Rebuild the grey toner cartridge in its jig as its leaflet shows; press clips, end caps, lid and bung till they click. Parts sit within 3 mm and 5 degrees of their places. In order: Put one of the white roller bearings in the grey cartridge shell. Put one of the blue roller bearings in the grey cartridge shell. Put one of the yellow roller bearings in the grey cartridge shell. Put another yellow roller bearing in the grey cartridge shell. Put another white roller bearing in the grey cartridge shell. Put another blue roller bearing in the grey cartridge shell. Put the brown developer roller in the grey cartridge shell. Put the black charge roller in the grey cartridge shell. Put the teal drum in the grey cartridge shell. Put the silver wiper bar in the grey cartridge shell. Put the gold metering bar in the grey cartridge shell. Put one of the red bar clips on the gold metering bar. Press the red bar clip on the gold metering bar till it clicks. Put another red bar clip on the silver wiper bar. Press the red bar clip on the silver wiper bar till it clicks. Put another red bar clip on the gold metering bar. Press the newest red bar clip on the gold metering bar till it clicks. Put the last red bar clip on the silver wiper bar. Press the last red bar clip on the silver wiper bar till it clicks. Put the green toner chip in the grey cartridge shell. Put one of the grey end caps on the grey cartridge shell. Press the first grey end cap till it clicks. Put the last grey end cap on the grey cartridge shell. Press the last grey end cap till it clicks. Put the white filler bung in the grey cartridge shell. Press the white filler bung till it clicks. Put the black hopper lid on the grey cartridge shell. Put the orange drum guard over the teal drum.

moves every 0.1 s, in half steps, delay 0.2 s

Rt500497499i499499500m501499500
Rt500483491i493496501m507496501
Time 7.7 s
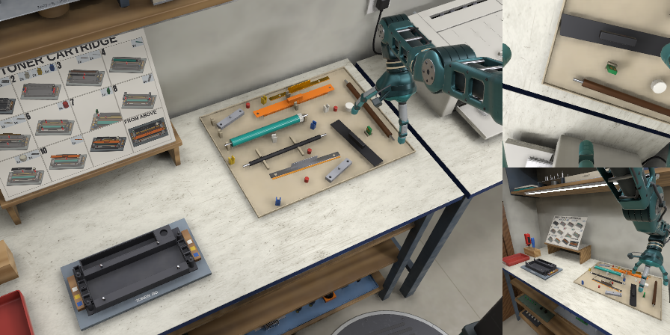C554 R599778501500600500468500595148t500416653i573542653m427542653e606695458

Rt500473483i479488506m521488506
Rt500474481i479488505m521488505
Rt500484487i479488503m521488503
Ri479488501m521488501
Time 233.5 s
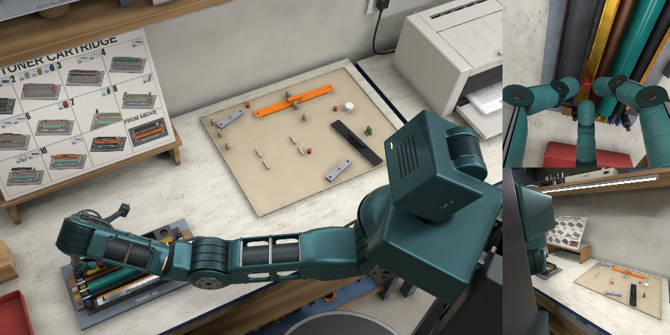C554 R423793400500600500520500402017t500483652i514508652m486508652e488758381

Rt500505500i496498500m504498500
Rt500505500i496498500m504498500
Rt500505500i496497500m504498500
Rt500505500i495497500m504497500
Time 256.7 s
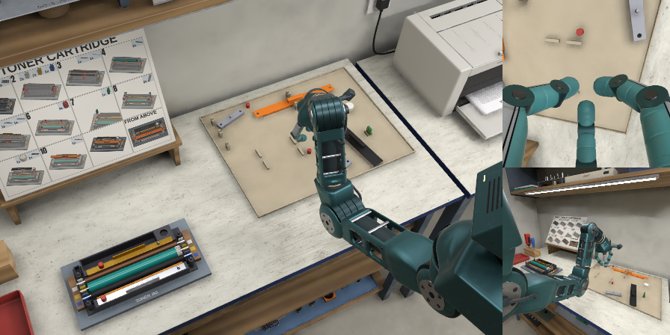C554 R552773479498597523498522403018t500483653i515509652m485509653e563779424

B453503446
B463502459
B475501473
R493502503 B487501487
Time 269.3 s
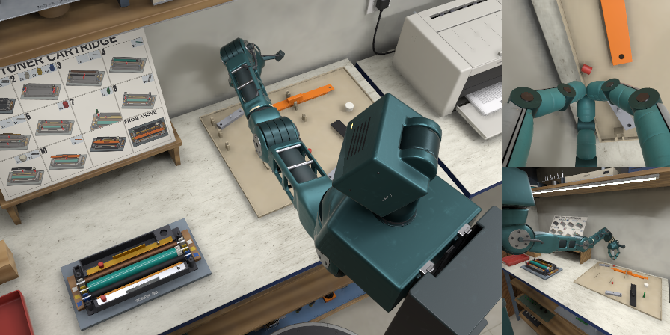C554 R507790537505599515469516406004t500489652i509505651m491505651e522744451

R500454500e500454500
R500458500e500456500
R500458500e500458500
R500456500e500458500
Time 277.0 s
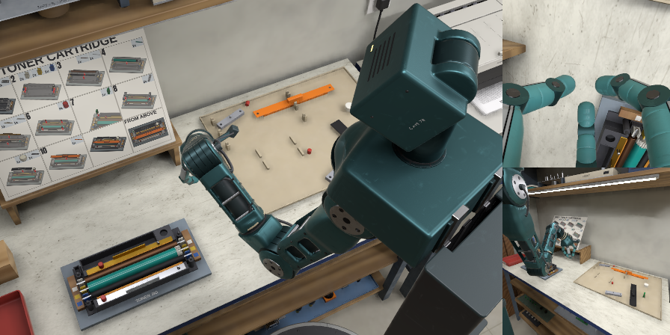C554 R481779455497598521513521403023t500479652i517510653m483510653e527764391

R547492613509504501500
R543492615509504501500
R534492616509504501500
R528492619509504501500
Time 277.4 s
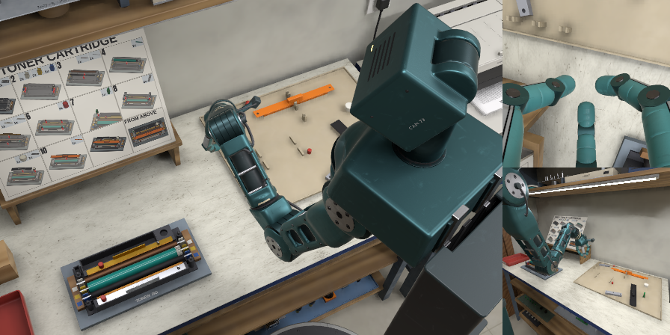C554 R493777478497596527510527404023t500479652i517510653m483510653e530763401

R522492620507502500500
R519492620507502500500
R516494621507502500500
R515496622506502502500
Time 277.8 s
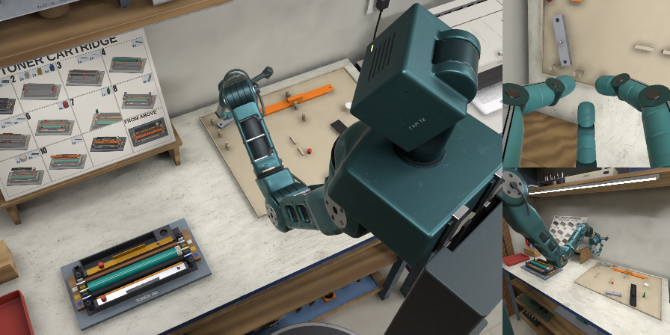C554 R500775504498595531508531405023t500479652i517510653m483510653e530756414

R516496618
R516500608504502501500
R512508578
R508514547504500501500
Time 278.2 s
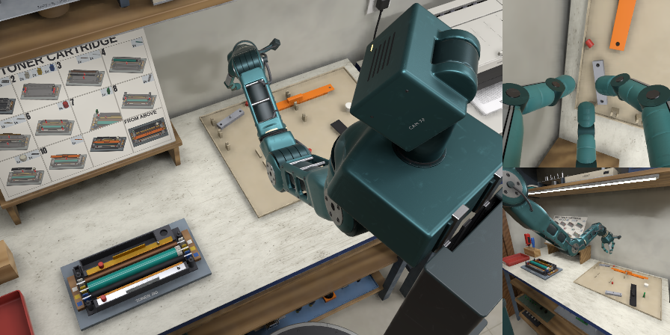C554 R505774529498594534506534406023t500478652i517510653m483510653e529744431

R502512521
hold
hold
hold
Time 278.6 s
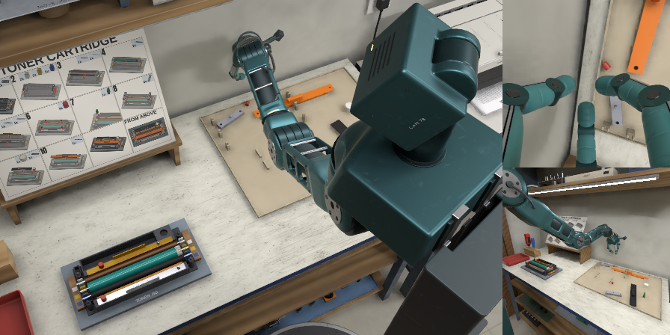C554 R507777539498594535506535407023t500478652i517510653m483510653e530735439

hold
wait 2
R497500500
hold
hold
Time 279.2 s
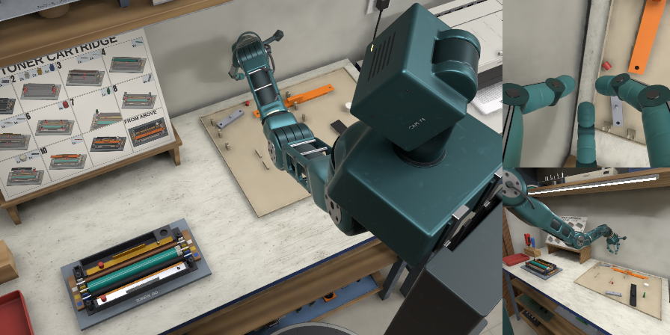C554 R507777539498593536506536407023t500478652i517510653m483510653e530735439

hold
R500504500
R500516500e500516500
R500532500e500534500
R500544500e500544500
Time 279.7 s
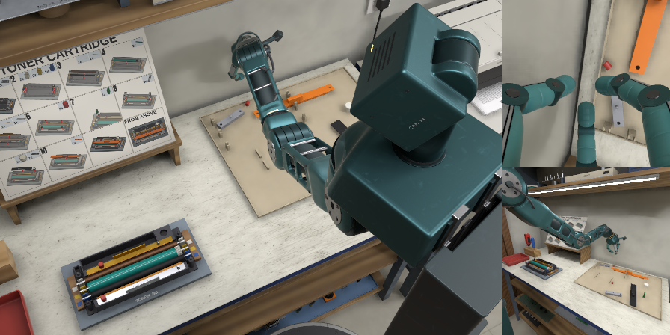C554 R506778539498593536506536407023t500478652i517510653m483510653e530735439

R500552500e500544500
R500552500e500542500
R500544500e500542500
R500540500e500542500
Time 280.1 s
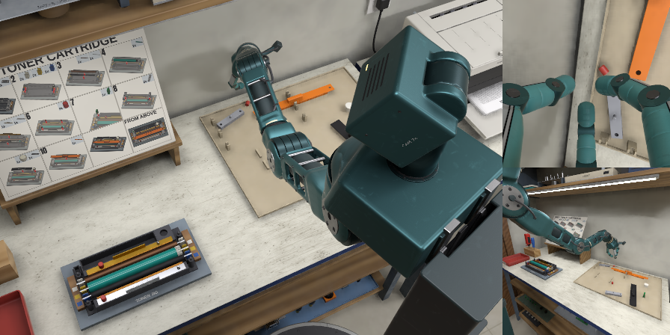C554 R506786539498593536506536407023t500478652i517510653m483510653e530743439

R500540500e500542500
R500542500e500542500
R500536500e500542500
R501524498e500536500
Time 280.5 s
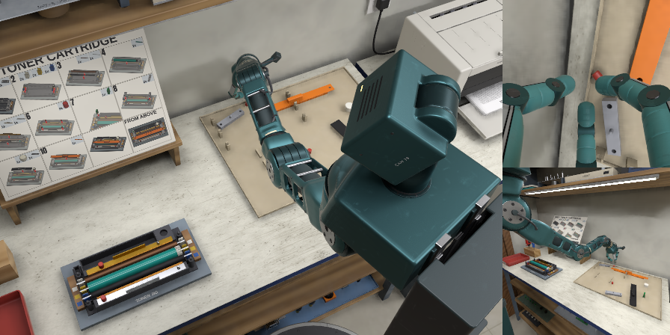C554 R506796539498593536506536407023t500478652i517510653m483510653e530752439

Re500518500
R500500500
hold
hold
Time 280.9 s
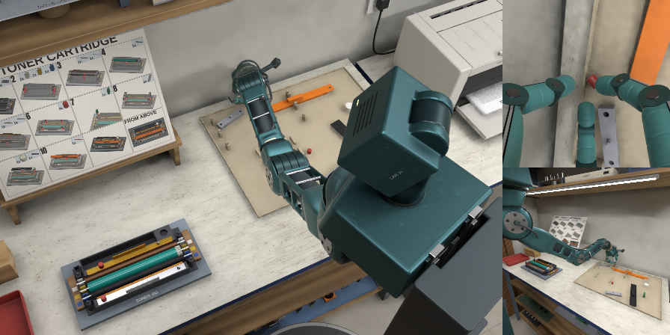C554 R507801539498593536506536407023t500478652i517510653m483510653e530759439

hold
R498508506
R499516512
R500522510
R500524503
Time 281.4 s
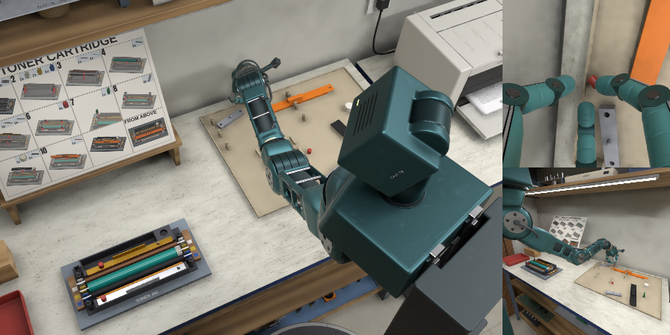C554 R506802539498593536506536407023t500478652i517510653m483510653e530758440

R500518500
R500514500
hold
R500504500m499501500
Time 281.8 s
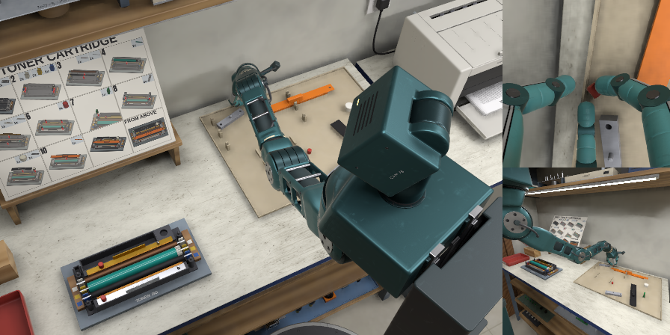C554 R506806540498593536506536407023t500478652i517510653m483510653e529757441

Rm498501500
Rm497502501
Rm496502502
hold
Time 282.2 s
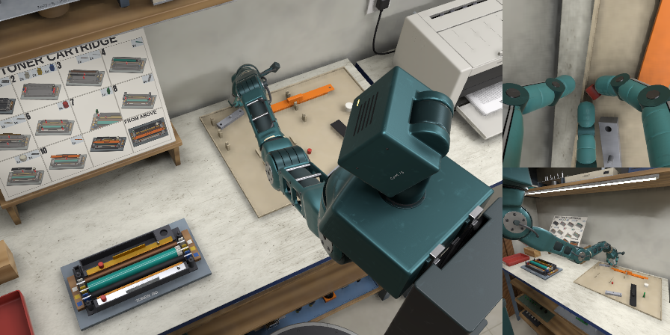C554 R506807540498593536506536407023t500478652i517510653m484509652e529757441

Ri495497500m499501502
Rm507496501
Rm509495501
Rm509495500
Rm508496499
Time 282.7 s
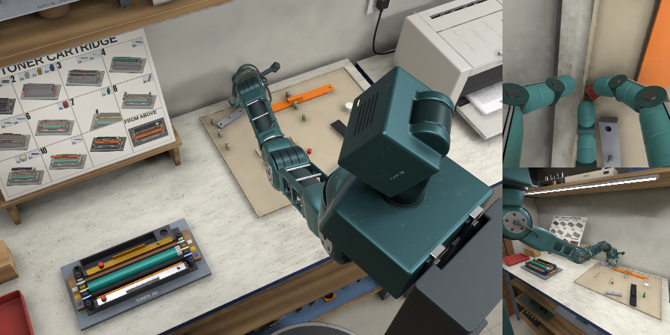C554 R506806540498593536506536407020t500478652i514508653m485509653e529757441

Ri499499499m504498499
Ri498499498m500500498
Ri497498497m493504499
Ri496497497m491505499
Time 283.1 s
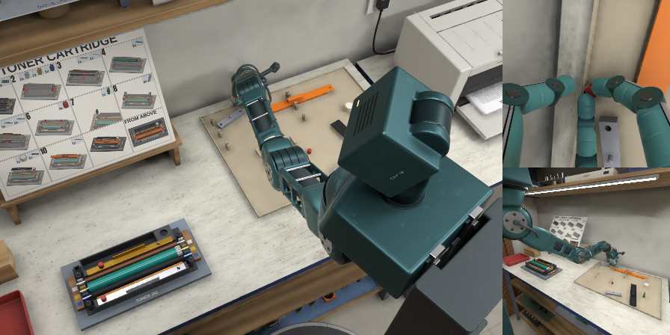C554 R506806540498593536506536407014t500479652i513508653m492505653e529757441

Ri495497498m491505499
Ri497498500m491505501
Ri501500501m495503502
Ri503502502m500500503
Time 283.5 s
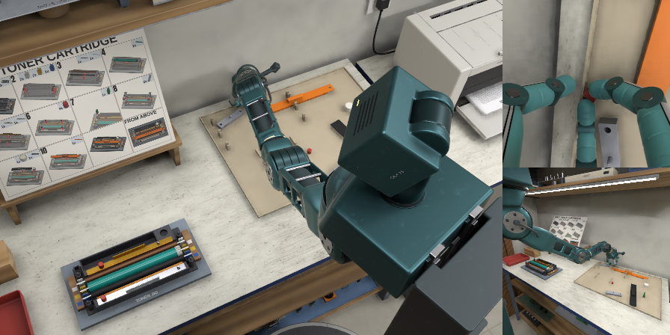C554 R507807540498593536506536407016t500479652i510506651m486508651e529757441

Rm509495501
hold
Rm509495500
Rm508495499
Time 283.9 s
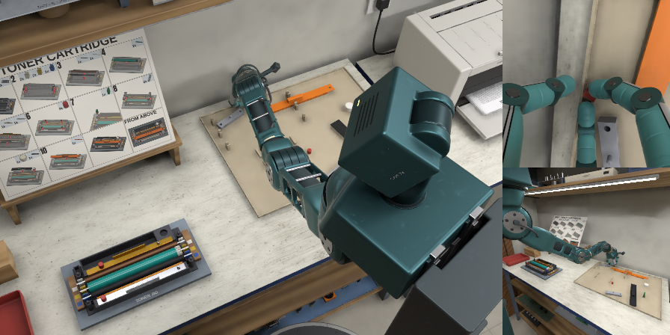C554 R506806540498593536506536407018t500479652i511506652m484509653e529757441

Rm505497499
Rm501500498
Ri497498498m495503498
R500498500i496497498m491505500
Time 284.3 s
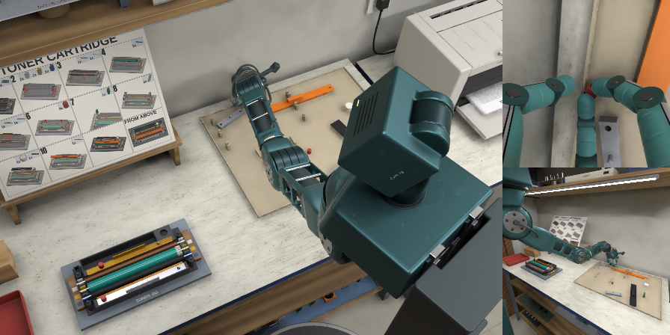C554 R506807540498593536506536407014t500479652i514508653m492504653e529757441

R501494498i495497497m491505499
R501490498i496498498m494503500
R501486498i501500500m501500500
R502486497i503501502m504498501
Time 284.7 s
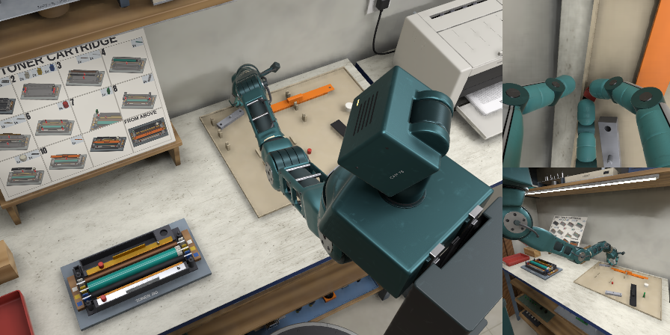C554 R506806540498593536506536407017t500479652i510506651m485508652e529757440

R502490497
hold
R500498500
hold
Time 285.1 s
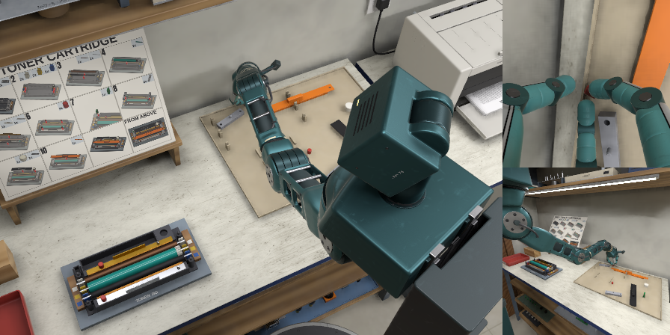C554 R507804540498593536506536407017t500479652i511506652m486508652e530758440

hold
Ri506503500m496503500
hold
hold
hold
